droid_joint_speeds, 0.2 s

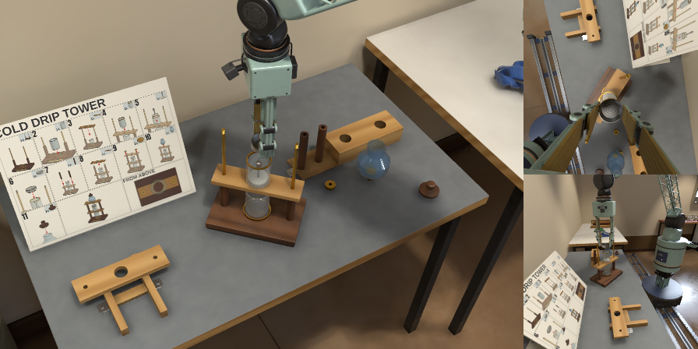R joints -1 34 93 -1 53 -42, 829 5 265, 0 -1 -100, 68 -73 1, 56. Torso joints 27. Base. Camera 300 893 1275, 35 -58 -74, -84 -54 3

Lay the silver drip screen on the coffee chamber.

[-0.07, 0.05, 0.05, 0.01, -0.12, 0.22, 0.74, 0.000, 0.000, 0.000, 0.00]
